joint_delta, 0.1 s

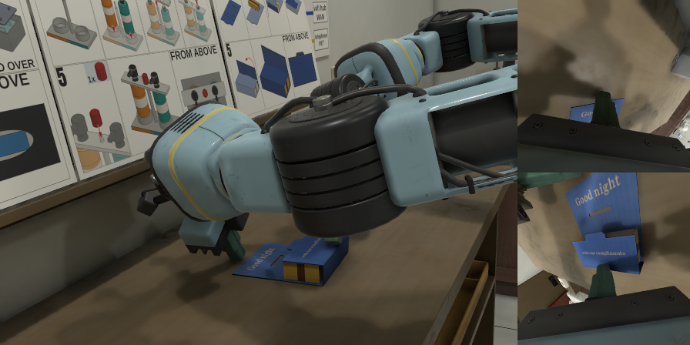R joints 119 20 -101 92 -72 48 -117, 497 56 47, -10 56 -82, -5 -83 -56, 0. L joints 108 24 -86 62 109 -64 30, 642 79 15, 0 -55 -83, 1 -83 55, 0. Torso joints 333. Base. Camera 241 799 353, 43 -87 -26, -90 -42 -7

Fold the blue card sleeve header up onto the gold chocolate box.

R497498499496501502498500 L498511498524493507513500 B500500500
